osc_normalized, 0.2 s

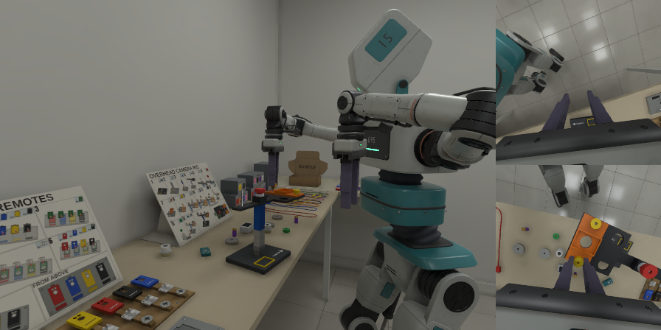R 464 -126 228, 2 4 -100, 44 90 4, 23. L 321 221 238, -1 0 -100, 66 75 0, 45. Base. Camera 658 953 429, -9 -99 -12, -100 9 0

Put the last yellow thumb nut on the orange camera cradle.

[0.003, 0.002, -0.025, 0.000, 0.000, 0.000, 1.00, 0.000, 0.000, 0.000, 0.000, 0.000, 0.000, 0.30, 0.000, 0.000, 0.000]
